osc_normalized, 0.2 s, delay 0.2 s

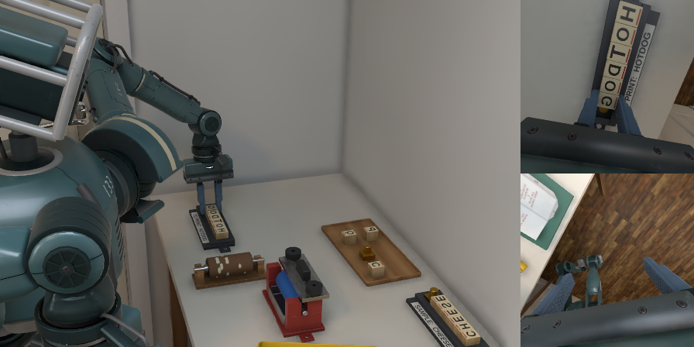R 396 -332 331, 0 0 -100, 0 -100 0, 110. L -24 611 32, 10 -10 -99, -75 -66 -1, 27. Base. Camera 744 -711 830, -39 82 -42, 90 43 0

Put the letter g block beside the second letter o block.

[0.000, 0.000, 0.000, 0.000, 0.000, 0.000, -1.00, 0.000, 0.000, 0.000, 0.000, 0.000, 0.000, 0.62, 0.000, 0.000, 0.000]
